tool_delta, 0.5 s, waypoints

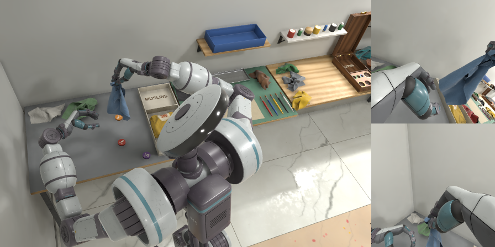R -215 1102 1096, -56 81 -16, -58 -25 78, 0, tips 21 47 154, 29 64 155, 6 61 153. L -327 1333 1025, 90 35 26, 28 -1 -96, 40, tips 21 -28 153, 30 -88 155, 5 -88 154. Base. Camera 1531, 8 78 61, 99 -10 0

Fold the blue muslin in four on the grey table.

R508506490506499472500t505535485i499476489m500493496 L496497493497509500501t500500501i500500500m500500500
